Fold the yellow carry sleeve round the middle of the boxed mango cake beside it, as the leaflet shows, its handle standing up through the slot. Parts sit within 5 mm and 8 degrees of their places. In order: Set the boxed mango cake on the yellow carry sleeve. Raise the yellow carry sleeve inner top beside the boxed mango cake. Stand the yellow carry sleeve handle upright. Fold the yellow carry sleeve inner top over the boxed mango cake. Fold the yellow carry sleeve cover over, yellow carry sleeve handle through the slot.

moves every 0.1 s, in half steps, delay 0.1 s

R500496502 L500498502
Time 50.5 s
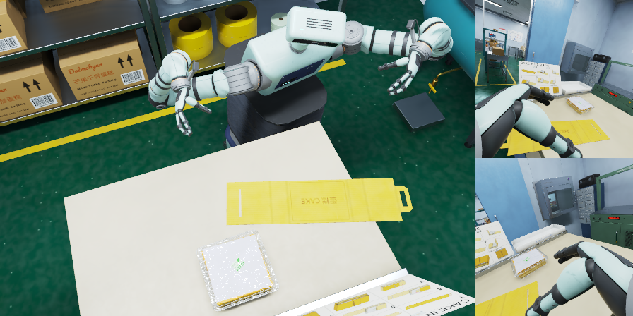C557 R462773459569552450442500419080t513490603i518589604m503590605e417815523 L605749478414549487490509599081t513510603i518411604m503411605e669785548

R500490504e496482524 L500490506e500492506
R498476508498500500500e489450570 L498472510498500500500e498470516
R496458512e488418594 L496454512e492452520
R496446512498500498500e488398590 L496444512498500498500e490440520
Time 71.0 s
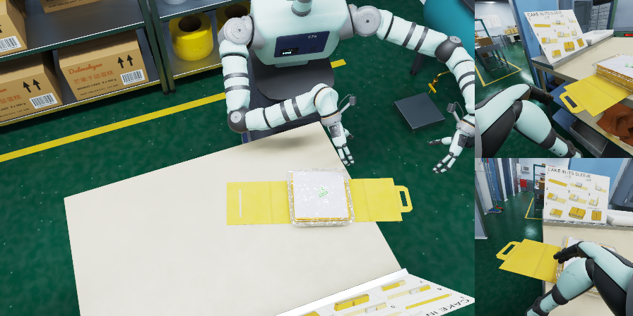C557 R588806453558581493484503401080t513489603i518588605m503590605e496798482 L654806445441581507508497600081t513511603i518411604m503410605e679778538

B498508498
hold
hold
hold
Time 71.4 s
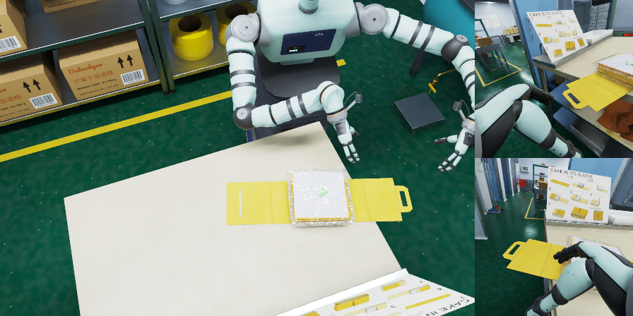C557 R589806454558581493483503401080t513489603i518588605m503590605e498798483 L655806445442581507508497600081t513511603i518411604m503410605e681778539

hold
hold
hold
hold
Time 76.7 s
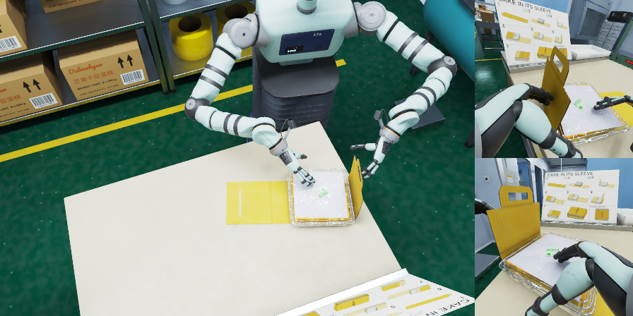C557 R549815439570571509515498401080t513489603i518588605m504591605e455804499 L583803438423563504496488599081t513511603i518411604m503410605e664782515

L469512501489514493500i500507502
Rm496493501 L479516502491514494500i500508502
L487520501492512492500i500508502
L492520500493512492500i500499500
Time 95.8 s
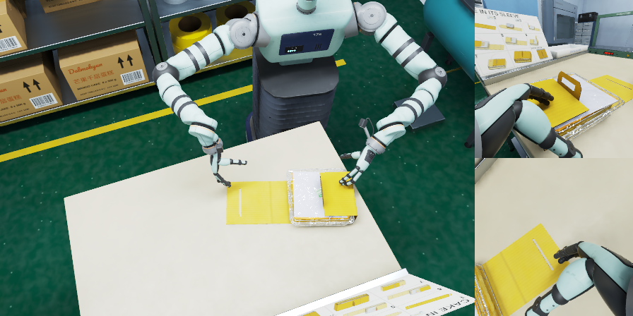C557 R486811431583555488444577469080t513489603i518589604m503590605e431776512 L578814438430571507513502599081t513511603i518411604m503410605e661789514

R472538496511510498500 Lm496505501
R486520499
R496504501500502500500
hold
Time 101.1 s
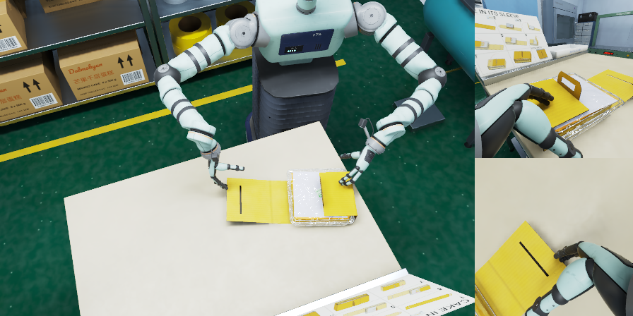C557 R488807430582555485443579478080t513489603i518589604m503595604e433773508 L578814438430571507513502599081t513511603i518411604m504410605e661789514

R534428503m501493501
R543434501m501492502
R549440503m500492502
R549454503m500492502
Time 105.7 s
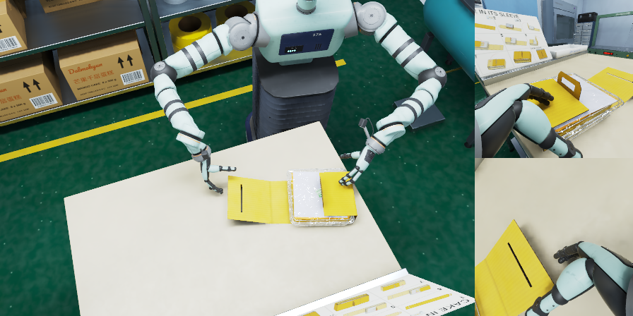C557 R482819432587547485451578461080t513489603i518589604m504590605e428781518 L578814438430571507513502599081t513511603i518411604m503410605e661789514

R534498503494496501500 L501504504
R543498508485488503500 L501502504
R537498510472478506500 Lm496505501
R530498513462472506500
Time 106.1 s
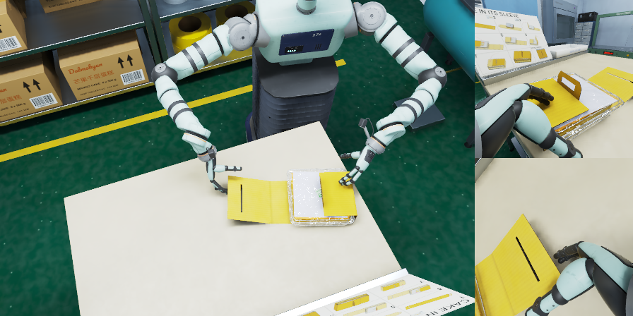C557 R488820433587548487452573451080t513489603i518589604m504590605e428783518 L578814438430571508513502599081t513511603i518411604m504410605e661789514

R524500513460470505500e498538520
R522502511460468505500 L499502504e497494495
R523502509460468505500 L498504502
R523492507460470503500 L498504502
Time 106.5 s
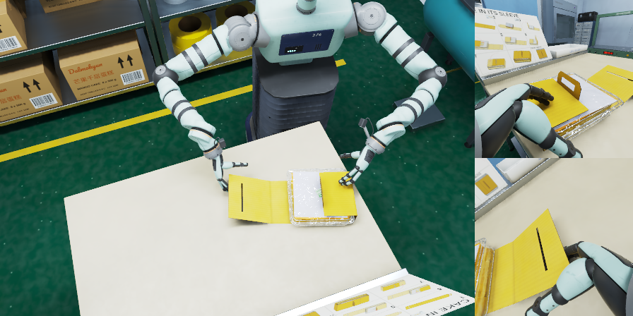C557 R494820435586550493464551422080t513489603i518589604m504590605e428791523 L577814438430571508513502599081t513511603i518411604m503410605e661788513

R528480504462470504500 L497504503
R534460501473478502500
R541436501487490501500
R551420501496496501500 Lm498505500
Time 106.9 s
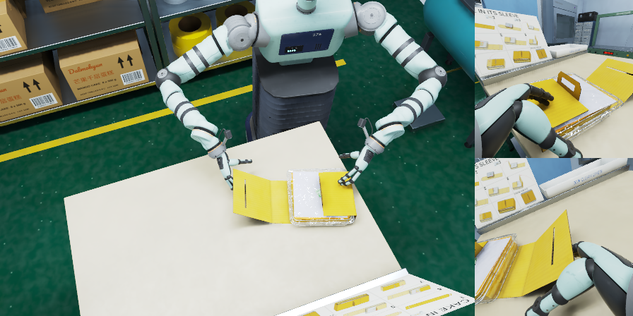C557 R500814435585552497479530407080t513489603i518589604m504590605e429792521 L577814438430571508513502599081t513511603i518411604m503411605e660788513

R559416503498496502500
R571424505493492505500i500501500 Lm498504501
R584440508488486508500 L501506504
R590456510488482510500
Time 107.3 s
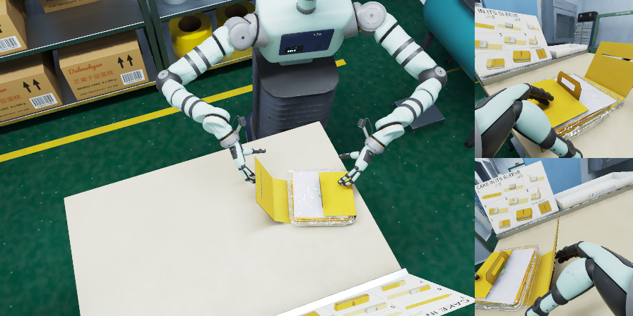C557 R514798435584555499483525405080t513489603i517590604m504590605e434787510 L577814438430571508513502599081t513511603i518411604m503410605e660788513

R589470507485482511500i500499500e554510442
R583486506486484509500e556518451 L500506502
R574498506488484508500e552518458
R562506508490486508500i501499500
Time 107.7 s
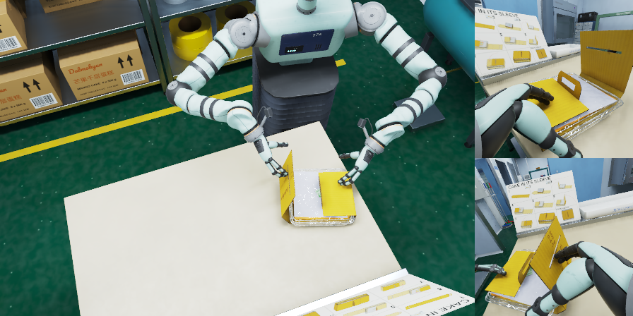C557 R533793436579561504494514401080t513489603i517590604m504590605e445789499 L577815438430571508513502599081t513511603i518411604m504410605e660789513

R546514506490488506500
R532518503490488506500
R524520503493488505500
R520522502493490505500
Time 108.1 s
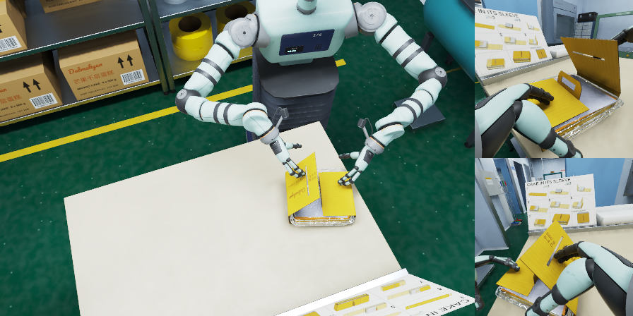C557 R543797436575566507503507400080t513489603i518589604m504590605e451792495 L577815438430571508513502599081t513511603i518411604m504410605e660789513

R516524502493490505500
R514524501493490505500m499499500 L502504502
R512526503493490505500 L502502502m495505501
R510520502495492505500
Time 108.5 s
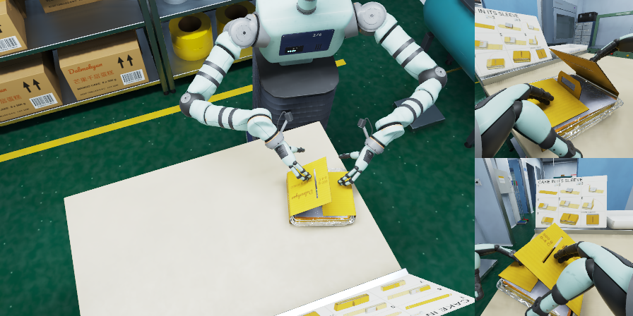C557 R546803436571570509511502401080t513489603i518589604m504590605e453796495 L577815438430571508513502599081t513511603i518411604m504410605e660789513

L499502504
hold
hold
hold
hold
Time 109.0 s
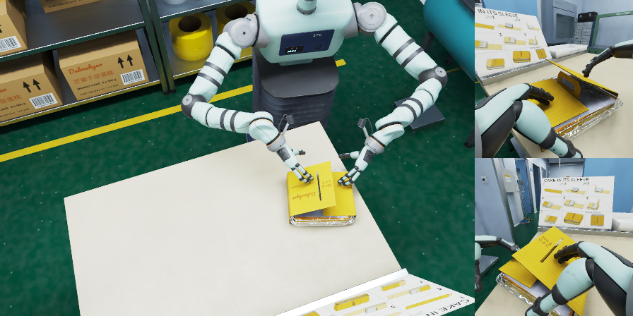C557 R547805437570571510514500401080t513489603i518589604m503589605e454796495 L577814438430571508513502599081t513511603i518411604m503410605e660788513

Rm500500501
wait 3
Rm500501500
R502498502500498500500
hold
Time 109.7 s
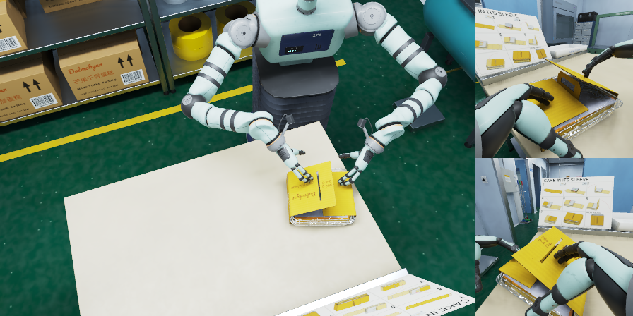C557 R547805437570571510514500401080t513489603i518589604m503590606e453796495 L577814438430571508513502599081t513511603i518411604m503410605e660788513

Lm497505502
Rm500500499
hold
L502504502m497506501
hold
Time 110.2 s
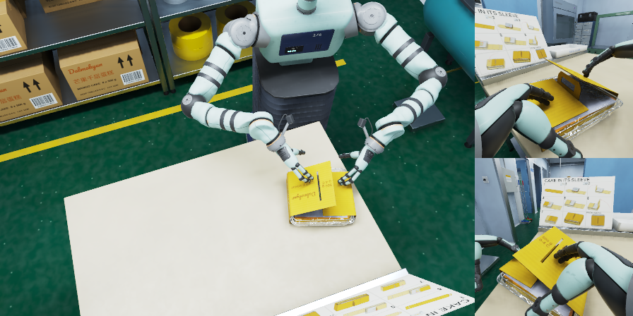C557 R547805437570571510514500401080t513489603i518589604m503590605e453796495 L577814438430571508513502599081t513511603i518411604m503410606e660788513

hold
hold
hold
Lm497505500
Rm500500501
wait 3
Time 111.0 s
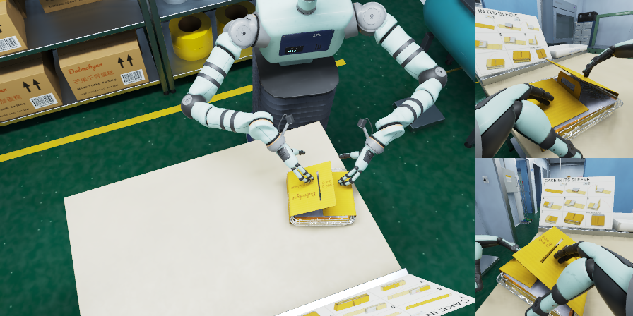C557 R547805437570571510514500401080t513489603i518589604m503590606e453796495 L577814438430571508513502599081t513511603i518411604m503410605e660788513

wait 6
R504506501
R508514502m501499499
R508518502
R508520502
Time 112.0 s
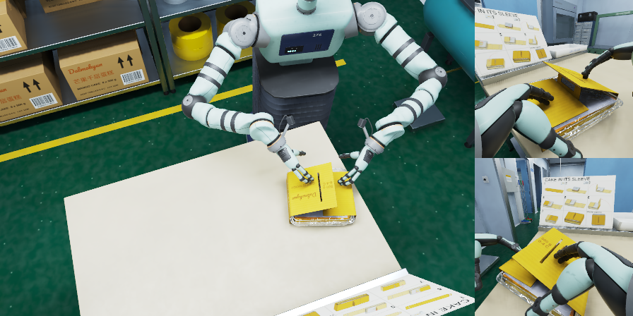C557 R548807437570571510514500401080t513489603i518589604m504590605e454798495 L577814438430571508513502599081t513511603i518411604m503410605e660788513

R506522501
R503522503m499500500
R503520503m499500501
R502518502m498500501
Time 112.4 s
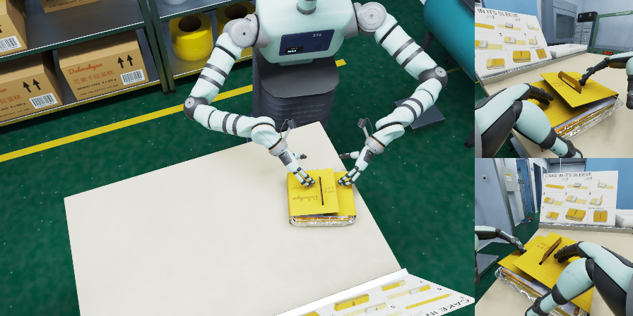C557 R549812437570571510514500401080t513489603i518589604m505590604e455801496 L577814438430571508513502599081t513511603i518411604m503410605e660788513

R500512502 Lm497505501
Lm497505502
R502502500
Rm497499500 Lm497506502
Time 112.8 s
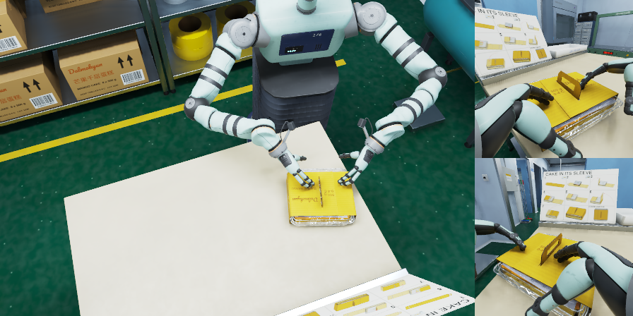C557 R549814437570571510514499401080t513489603i518589604m505590605e455802497 L577814438430571508513502599081t513511603i518411604m503410605e660788513

hold
Rm496499501 Lm497506501
hold
hold
R502502500502500500500m496499501
Lm497506500
Rm495500500
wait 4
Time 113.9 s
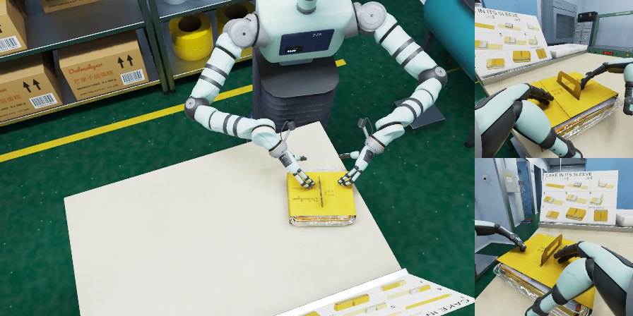C557 R549814437570571509514499401080t513489603i518589604m503590605e455802497 L577814438430571508513502599081t513511603i518411604m503410606e660789513

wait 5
Lm497507501
hold
Rm495501500 Lm497507502
hold
hold
hold
hold
Rm495500501
hold
R494492501 L503492503
R487474501m496501500 L512474503
R472456504 L521456507m498505500
R455448510m503500499 L533446516m502497499
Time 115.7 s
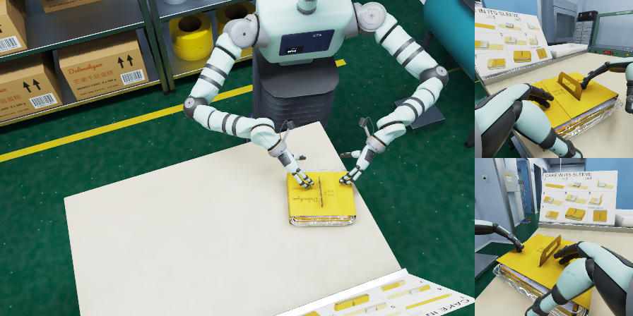C557 R547811436570571510514500401080t513489603i518589604m499590606e452798497 L579811438430571509513500599081t513511603i518411604m501416607e662785514

R441444516 L542444522m503494499
R431442517m504499500 L546442523
R429444515m502500500 L547444521
R433446514 L547448519
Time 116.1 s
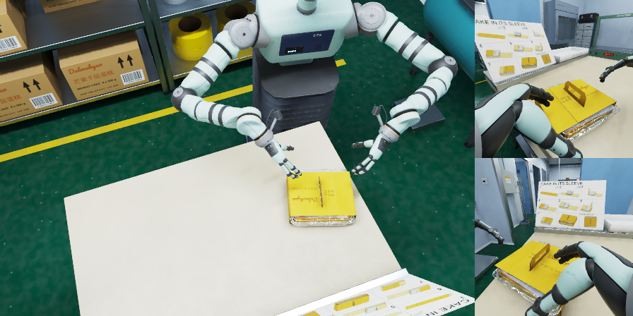C557 R533799440570571510514500401080t513489603i518589604m503590605e441788503 L589799442430571508512500599081t513511603i518411604m503411606e669778519

R442454512 L539456517
R457464511 L530466515
R474476507 L519478508
R489490504 L507490504
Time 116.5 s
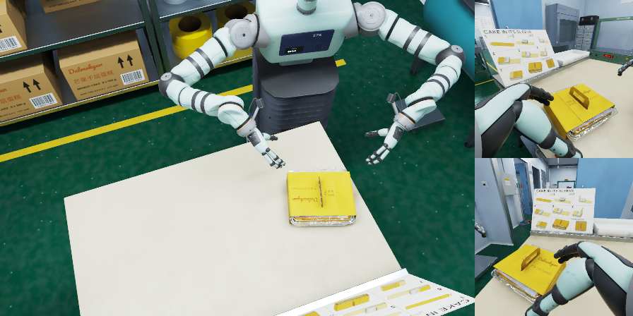C557 R522790443570571510514500401080t513489603i518589604m503590605e434781508 L596790445430571509513500599081t513511603i518411604m503411606e673774524

hold
hold
hold
hold
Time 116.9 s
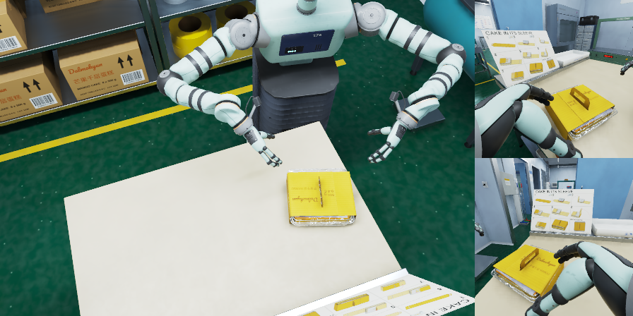C557 R521790443570571510514500401080t513489603i518589604m503590605e434781509 L597790445430571509513500599081t513511603i518411604m503411606e673773524

hold
R499498504
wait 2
R500496502
hold
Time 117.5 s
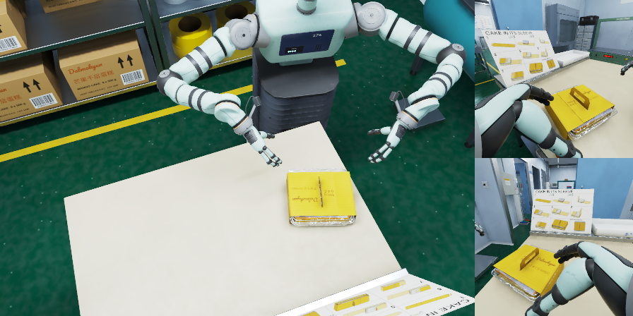C557 R521790443570571510514500401080t513489603i518589604m503590605e434781509 L597790445430571509513500599081t513511603i518411604m503411606e673773524

hold
hold
hold
hold
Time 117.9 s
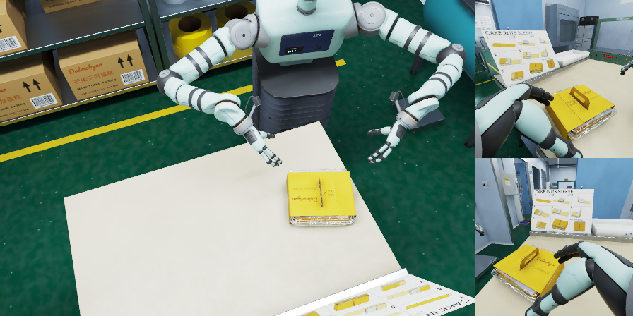C557 R521790443570571510514500401080t513489603i518589604m503590605e434781509 L597790445430571509513500599081t513511603i518411604m503411606e673773524

hold
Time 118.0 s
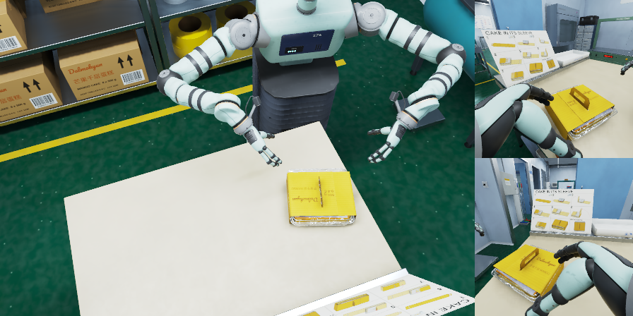C557 R521790443570571510514500401080t513489603i518589604m503590605e434781509 L597790445430571509513500599081t513511603i518411604m503411606e673773524

hold
hold
hold
hold
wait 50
done
